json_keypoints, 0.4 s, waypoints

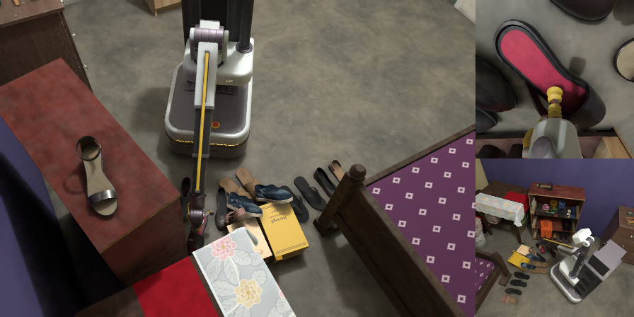R 748 7 43, 0 0 -100, 57 82 0, 40. Camera 1530 157 2079, -52 1 -85, -7 100 6
{"arm": {"points": [748.2, 6.8, 163.4, 730.6, -17.6, 43.4, 764.7, 31.7, 43.4]}}

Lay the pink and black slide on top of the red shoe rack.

{"arm": {"points": [748.2, 6.9, 137.8, 742.1, -1.1, 17.8, 753.5, 15.3, 17.8]}}
